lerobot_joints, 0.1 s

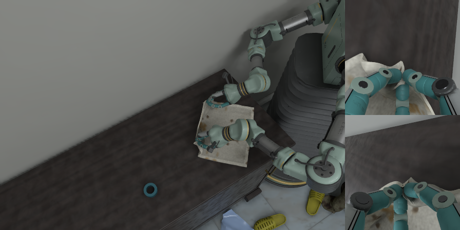R joints 65 -11 -92 88 38 -101 -73, 545 219 902, 83 24 -51, -44 -29 -85, 2, tips 0 -9 148, 10 5 148, -6 1 146. L joints 70 77 -87 113 55 -52 -104, 551 427 902, 71 0 -71, 70 8 71, 4, tips 0 9 148, 9 -5 148, -10 -5 148. Torso joints 354. Camera 462 896 1908, 20 -48 -85, -96 -26 -9
{"right_j1.pos": 65.1, "right_j2.pos": -10.6, "right_j3.pos": -91.9, "right_j4.pos": 87.8, "right_j5.pos": 37.5, "right_j6.pos": -101.4, "right_j7.pos": -72.8, "right_grip.pos": 1, "right_thumb_x.pos": 0.0, "right_thumb_y.pos": -8.8, "right_thumb_z.pos": 147.5, "right_index_x.pos": 10.3, "right_index_y.pos": 4.9, "right_index_z.pos": 148.0, "right_middle_x.pos": -6.5, "right_middle_y.pos": 0.7, "right_middle_z.pos": 145.7, "left_j1.pos": 70.0, "left_j2.pos": 76.6, "left_j3.pos": -86.8, "left_j4.pos": 112.8, "left_j5.pos": 55.2, "left_j6.pos": -52.2, "left_j7.pos": -104.5, "left_grip.pos": 3, "left_thumb_x.pos": 0.0, "left_thumb_y.pos": 8.9, "left_thumb_z.pos": 147.8, "left_index_x.pos": 8.8, "left_index_y.pos": -4.6, "left_index_z.pos": 147.8, "left_middle_x.pos": -9.5, "left_middle_y.pos": -5.5, "left_middle_z.pos": 147.7, "t1.pos": 353.8}

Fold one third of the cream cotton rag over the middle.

{"right_j1.pos": 61.7, "right_j2.pos": -11.2, "right_j3.pos": -95.4, "right_j4.pos": 90.4, "right_j5.pos": 31.0, "right_j6.pos": -106.6, "right_j7.pos": -68.5, "right_grip.pos": 3, "right_thumb_x.pos": 0.0, "right_thumb_y.pos": 6.8, "right_thumb_z.pos": 138.9, "right_index_x.pos": -10.8, "right_index_y.pos": -6.4, "right_index_z.pos": 135.2, "right_middle_x.pos": 10.3, "right_middle_y.pos": -5.8, "right_middle_z.pos": 135.3, "left_j1.pos": 57.0, "left_j2.pos": 81.4, "left_j3.pos": -84.4, "left_j4.pos": 119.4, "left_j5.pos": 19.5, "left_j6.pos": -43.8, "left_j7.pos": -81.4, "left_grip.pos": 3, "left_thumb_x.pos": 0.0, "left_thumb_y.pos": -7.0, "left_thumb_z.pos": 139.0, "left_index_x.pos": -10.2, "left_index_y.pos": 5.9, "left_index_z.pos": 135.3, "left_middle_x.pos": 9.7, "left_middle_y.pos": 5.9, "left_middle_z.pos": 135.1, "t1.pos": 353.8}
